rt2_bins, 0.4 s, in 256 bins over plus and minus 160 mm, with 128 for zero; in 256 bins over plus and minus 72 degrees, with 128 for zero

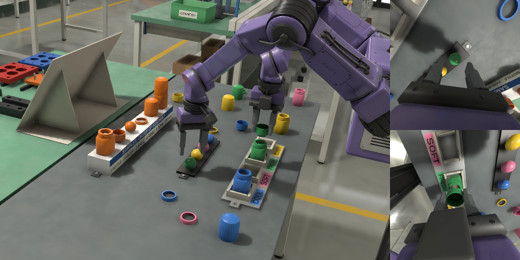R 367 37 118, 0 0 -100, 100 1 0, 39. L 536 178 69, 0 0 -100, 80 59 0, 52. Base. Camera 176 1299 682, 27 -86 -42, -94 -34 9

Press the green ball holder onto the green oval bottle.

0 128 128 119 128 128 128 182 128 128 128 128 128 128 113 128 128 128
